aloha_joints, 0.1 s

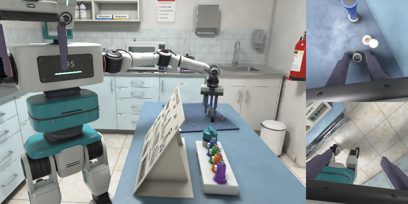R joints 125 33 -76 98 -53 116 -103, 345 -140 405, 0 0 -100, 0 -100 0, 128. L joints 67 92 -88 47 -83 74 -98, 218 808 37, -8 11 -99, 79 62 0, 41. Torso joints 391. Base. Camera 1002 -264 495, -75 59 -30, 62 79 1
[1.174, 1.611, -1.540, 0.813, -1.440, 1.298, -1.703, 0.32, 2.177, 0.582, -1.328, 1.708, -0.929, 2.017, -1.800, 1.00, 0.391, 0.000, 0.000, 0.000]

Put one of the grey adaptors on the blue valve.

[1.174, 1.610, -1.540, 0.813, -1.440, 1.298, -1.703, 0.01, 2.177, 0.582, -1.328, 1.709, -0.929, 2.017, -1.800, 1.00, 0.391, 0.000, 0.000, 0.000]
